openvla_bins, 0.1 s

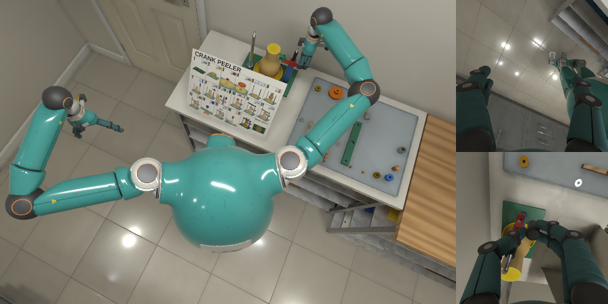R 321 -389 1086, -1 30 95, -17 94 -30, 12, tips 0 -16 145, 12 14 147, -12 14 146. L -473 -76 919, 0 30 95, 100 -8 3, 126, tips 0 75 145, 12 -74 147, -12 -74 147. Base. Camera 1131, 0 -30 -95

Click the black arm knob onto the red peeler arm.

129 121 131 127 129 129 0 128 128 128 128 128 128 128 128 128 128 128 128 128 128 128 255 128 128 128 128 128 128 128 128 128 128 128 128
